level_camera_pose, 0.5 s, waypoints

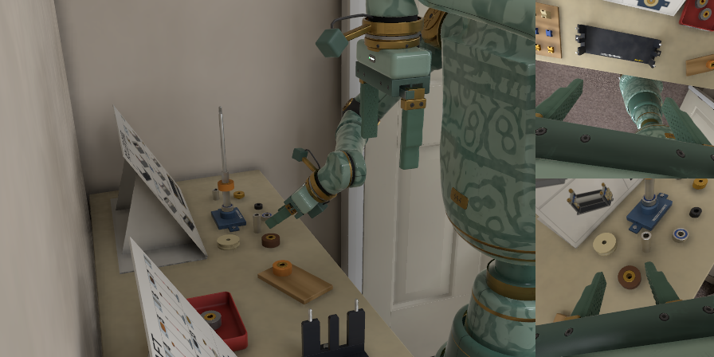R -2 597 1253, -68 65 34, 45 0 89, 55. L 139 252 731, -1 100 0, -24 -1 97, 110. Base. Camera 671, -2 37 93, 100 4 0
R500649563432565534545500589055 L535563433499600500476499597110 B500500500

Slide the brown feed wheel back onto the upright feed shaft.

R498652564432565534545500589058
